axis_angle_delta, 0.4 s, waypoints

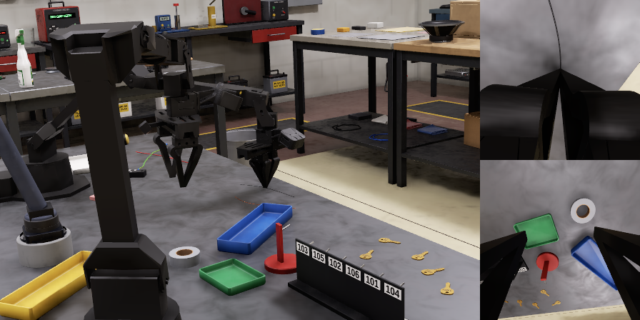R 215 -205 179, -2 -1 -100, 3 100 -1, 66. L 537 172 12, 0 -1 -100, 92 40 0, 0. Camera -95 -1285 497, 35 90 -26, 92 -38 -6

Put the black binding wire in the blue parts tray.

left position: -0.8 -0.7 2.0; rotation: 0.39 0.92 -0.05 1.1
